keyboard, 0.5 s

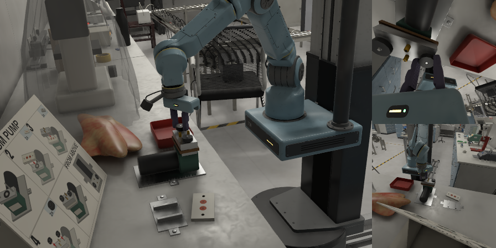R -61 449 1045, 1 100 0, -76 1 65, 28. Camera 570, -3 40 92, 100 8 0

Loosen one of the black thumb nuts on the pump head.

> a1 s14 q61 x28
